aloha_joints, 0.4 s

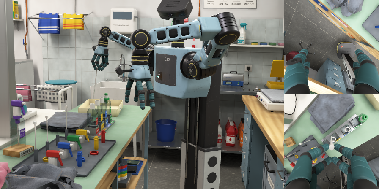R joints 89 123 -64 107 -82 104 -32, 242 -584 390, 16 -4 -99, -94 -31 -14, 9, tips 19 -13 130, 19 13 130, -19 7 129, -19 -7 129. L joints -14 126 15 105 -56 80 -69, 428 367 362, 0 0 -100, 0 -100 0, 112, tips 19 66 131, 19 -66 131, -19 -66 131, -19 66 131. Torso joints 838. Base. Camera 979 1504 599, -44 -88 -16, -90 44 2
[-0.244, 2.201, 0.254, 1.827, -0.982, 1.390, -1.209, 1.00, 0.019, 0.066, 0.131, 0.019, -0.066, 0.131, -0.019, -0.066, 0.131, -0.019, 0.066, 0.131, 1.551, 2.143, -1.116, 1.866, -1.429, 1.818, -0.557, 0.08, 0.019, -0.013, 0.130, 0.019, 0.013, 0.130, -0.019, 0.007, 0.129, -0.019, -0.007, 0.129, 0.838, 0.000, 0.000, 0.000]

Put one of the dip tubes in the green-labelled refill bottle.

[-0.246, 2.201, 0.254, 1.828, -0.984, 1.388, -1.208, 1.00, 0.019, 0.066, 0.131, 0.019, -0.066, 0.131, -0.019, -0.066, 0.131, -0.019, 0.066, 0.131, 1.263, 2.235, -1.027, 1.501, -1.405, 1.770, -1.049, 0.00, 0.019, -0.009, 0.129, 0.019, 0.005, 0.128, -0.019, 0.005, 0.128, -0.019, -0.004, 0.128, 0.839, 0.000, 0.000, 0.000]
